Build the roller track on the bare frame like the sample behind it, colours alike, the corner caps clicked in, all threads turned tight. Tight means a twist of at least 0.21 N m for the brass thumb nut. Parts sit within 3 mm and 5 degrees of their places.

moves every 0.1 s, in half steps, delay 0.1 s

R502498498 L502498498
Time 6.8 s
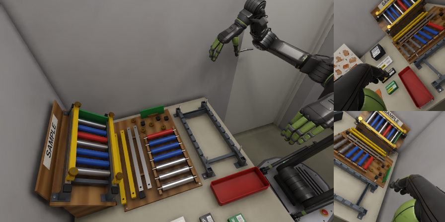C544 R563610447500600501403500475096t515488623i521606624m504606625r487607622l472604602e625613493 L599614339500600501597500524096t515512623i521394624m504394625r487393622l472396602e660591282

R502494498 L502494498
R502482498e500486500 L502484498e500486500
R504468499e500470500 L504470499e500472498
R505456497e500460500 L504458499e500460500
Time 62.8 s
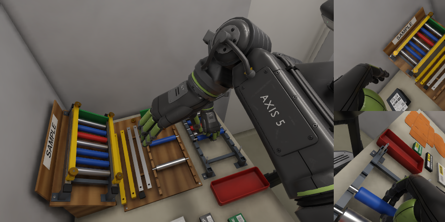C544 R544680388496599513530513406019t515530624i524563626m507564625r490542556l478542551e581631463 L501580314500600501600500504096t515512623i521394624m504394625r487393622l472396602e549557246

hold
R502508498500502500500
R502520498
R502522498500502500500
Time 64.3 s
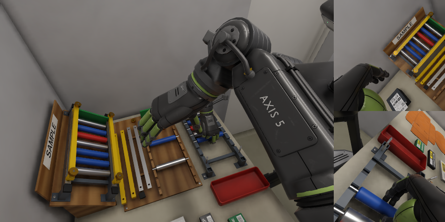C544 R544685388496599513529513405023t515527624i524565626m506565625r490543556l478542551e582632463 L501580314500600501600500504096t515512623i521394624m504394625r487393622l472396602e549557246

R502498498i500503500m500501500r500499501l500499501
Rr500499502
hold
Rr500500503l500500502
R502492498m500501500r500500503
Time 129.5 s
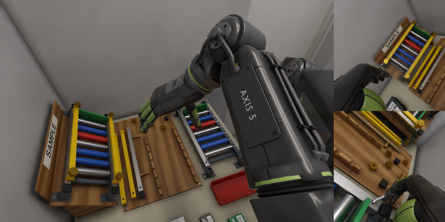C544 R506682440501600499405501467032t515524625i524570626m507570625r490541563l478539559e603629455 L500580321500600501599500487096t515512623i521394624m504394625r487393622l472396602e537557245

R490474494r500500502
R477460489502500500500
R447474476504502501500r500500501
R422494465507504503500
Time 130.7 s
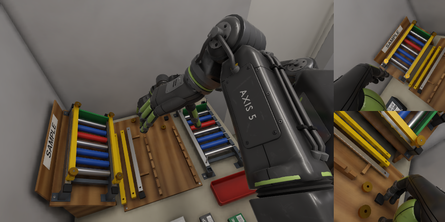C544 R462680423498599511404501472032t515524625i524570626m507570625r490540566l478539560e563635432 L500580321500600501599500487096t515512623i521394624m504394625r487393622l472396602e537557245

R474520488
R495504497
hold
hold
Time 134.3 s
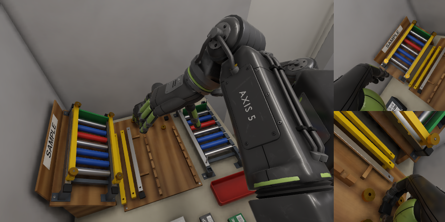C544 R457686420497599514404500473018t515530624i524564625m507564625r490540562l479539556e557635425 L500580321500600501599500487096t515512623i521394624m504394625r487393622l472396602e537557245

R573472433l500500498
R577474428r499501497l500500498e542518529
R575476427498498499500
R575476427
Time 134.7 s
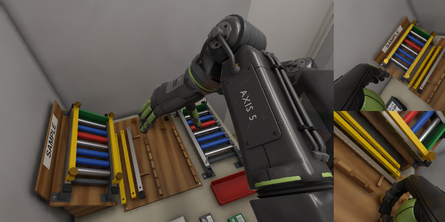C544 R471678407496599514404500473018t515530624i524564625m507564625r490540558l479539553e567640432 L501580321500600501599500487096t515512623i521394624m504394625r487393622l472396602e537557245

R575476427t503522492r500501499l500501499
R575476427
R575476427
R575474427500498500500r500501499l500501499
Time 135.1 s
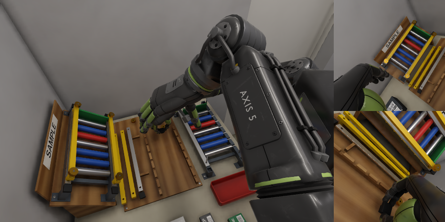C544 R487673391496599513404500473018t515530624i524564625m507564625r490541557l479540552e573643435 L500580321500600501599500487096t515512623i521394624m504394625r487393622l472396602e537557245

R575476427
R574476429
R576476429
R575474427500498498500
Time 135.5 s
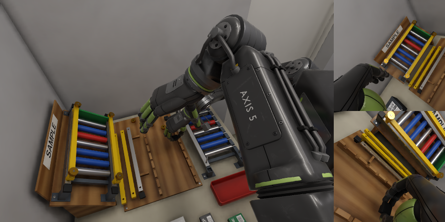C544 R504668376495599513404499472018t515531624i524564625m507564625r490542556l478541551e575646432 L500580321500600501599500487096t515512623i521394624m504394625r487393622l472396602e537557245

R573474427
R574474429
R576478429e469514446
R576482429
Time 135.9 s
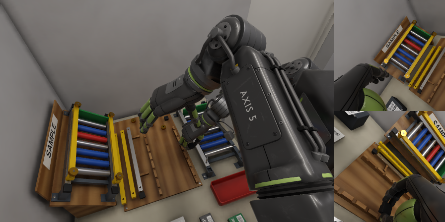C544 R520663360495599513404499471018t515531624i524564625m507564625r490542556l478541551e571651424 L500580320500600501599500487096t515512623i521394624m504394625r487393622l472396602e537557245

R569502434502498500500
R557538445
R539566464
R519580485
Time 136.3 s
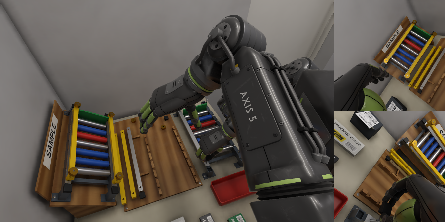C544 R534665346495599513404499471018t515531624i524564625m507564625r490542556l478541551e568656412 L500580320500600501599500487096t515512623i521394624m504394625r487393622l472396602e537557245

R506566499
R502532501
hold
hold
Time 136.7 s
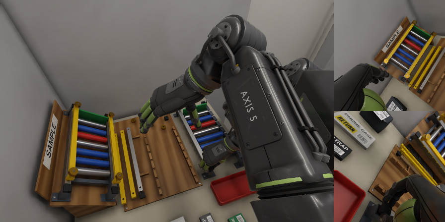C544 R537677344496599513404500471018t515531624i524564625m507564625r490542556l478541551e575660414 L500580321500600501599500487096t515512623i521394624m504394625r487393622l472396602e537557245

hold
R501500504498500500500
R499502506
R501504504498500500500
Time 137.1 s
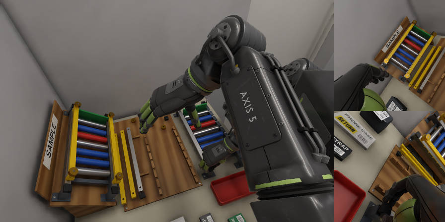C544 R537678344496599513404500471018t515531624i524564625m507564625r490542556l478541551e576660415 L500580320500600501599500487096t515512623i521394624m504394625r487393622l472396602e537557245

R502506500
R502508500
R502508500
R502504500
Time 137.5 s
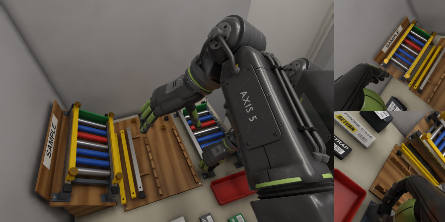C544 R536679345496599512404499471018t515531624i524564625m507564625r490542556l478541551e577660416 L500580320500600501599500487096t515512623i521394624m504394625r487393622l472396602e537557245

hold
hold
R502504500t504532487i497483494m499484493l500501500
R502506500t505536483i497481492m498482491
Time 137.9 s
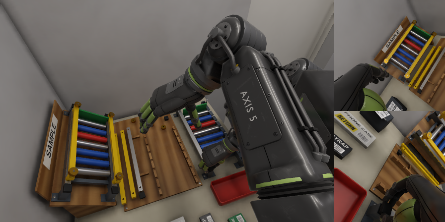C544 R536680345495599512404499471018t515530624i524564625m507564625r490542556l478541551e577660416 L500580320500600501599500487096t515512623i521394624m504394625r487393622l472396602e537557245

R502512501t505537483i497480493r500501500
R502518501m499482491e504498509
R500520502
R501528504
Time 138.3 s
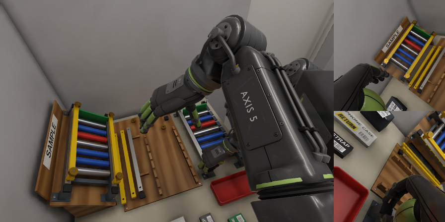C544 R536682345495599512404498470017t514530624i524562625m506563624r490543556l478542551e578660417 L501580320500600501599500487096t515512623i521394624m504394625r487393622l472396602e537557245

R503528503t506538482m498483493
hold
hold
hold
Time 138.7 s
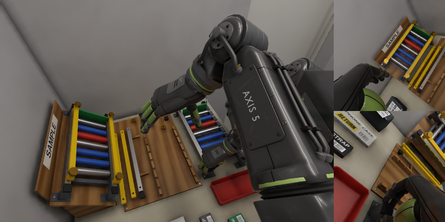C544 R536682345494599511404498471017t514530624i524562625m505563624r490543556l478542551e578660418 L501579320500600501599500487096t515512623i521394624m504394625r487393622l472396602e537557245

R502504501500500498500t506537483i497483493m501484493
R502488500500500500500t505533486i497485494m501486494
R502488500t505530488i498486495m500487495
R501488498t504529489i498487495m499488495
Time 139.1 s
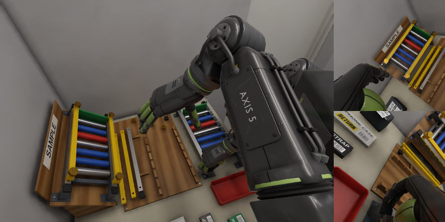C544 R536682345495599511404498470018t514530624i524562625m506563624r490543556l478542551e578660417 L500580320500600501599500487096t515512623i521394624m504394625r487393622l472396602e537557245

Rt504528490i498488496
Rt503527490m500489495
Rt502520493i499491497m500491496
Rt501507498i500497499m500497499
Rt500499500i500501500m499501500
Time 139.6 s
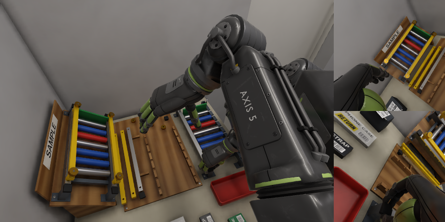C544 R536682345494599511404498470019t514529624i524563625m506563625r490543556l478542551e578660417 L500580321500600501599500487096t515512623i521394624m504394625r487393622l472396602e537557245

Rt500497500i500503500m499503500
Rt500496500i500505500m500505500
Rt501496499i500506500m500505500r500498503l501498502
Rt501497500i500504500m501503500r500499503l500499503
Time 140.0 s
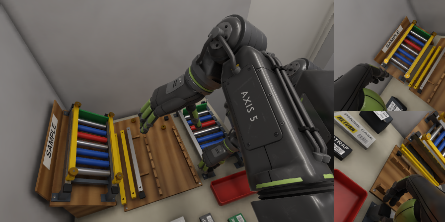C544 R536680344494599511405497470027t514525625i524566625m506567625r490543556l478542551e577660417 L501580320500600501599500487096t515512623i521394624m504394625r487393622l472396602e537557245

Rt501500500r500498507l501498506
Rl500499504
Rr500500504l500500502
Rr500500502l500500502
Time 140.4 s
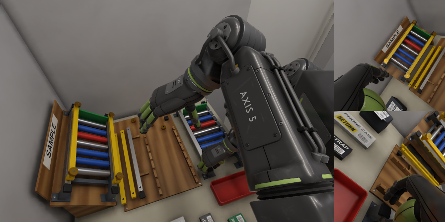C544 R536680344494599511404498470030t515524624i524569625m506569625r490541563l478539557e577660417 L500580320500600501599500487096t515512623i521394624m504394625r487393622l472396602e537557245

Rr500500502l501499502
R502492501l501499503
R499468502
R490444502498500500500r500499501
R466438506496500501500
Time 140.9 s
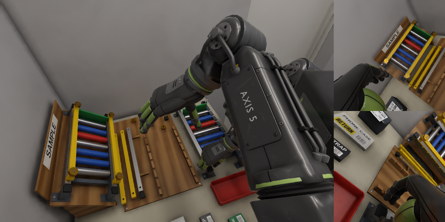C544 R536676345494599511404498471030t515524624i524569625m507569625r490541565l479539560e576659416 L500580320500600501599500487096t515512623i521394624m504394625r487393622l472396602e537557245

R439444512496498501500
R418466518497500503500e466466514
R408490518495500503500
R404500521495500503500
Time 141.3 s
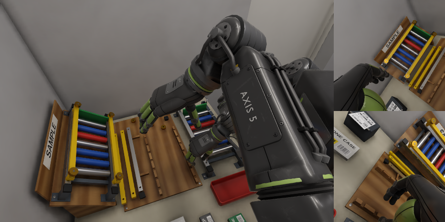C544 R524667347493599508405496470030t515524624i524569625m507569625r490540566l479539560e568654416 L500580320500600501599500487096t515512623i521394624m504394625r487393622l472396602e537557245

R404504521495500503500
R404504519495498503500
R404506519495498503500
R404504519
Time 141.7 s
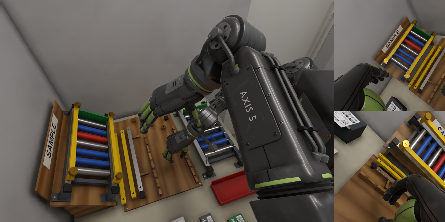C544 R499668351492600504405493469030t515524624i524569625m507569625r490540566l479539560e564650418 L500580320500600501599500487096t515512623i521394624m504394625r487393622l472396602e537557245

R404506519495500505500
R402506519495500505500
R404506519495500503500
R404506519495500503500
